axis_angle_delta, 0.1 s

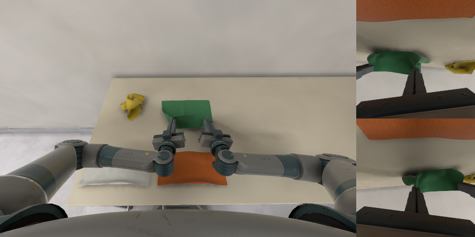R 531 -142 876, 91 9 -40, 0 97 23, 2. L 530 25 877, 92 -9 -39, 0 97 -23, 2. Base. Head 0 55. Camera 126 -1 1490, 57 0 -82, 0 -100 0

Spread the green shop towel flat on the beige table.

right position: -0.3 0.0 -0.3; gripper: 0.0
left position: -0.3 0.1 -0.3; rotation: 0.06 1.00 0.01 0.6; gripper: 0.0
base: 0.0 0.0 0.0
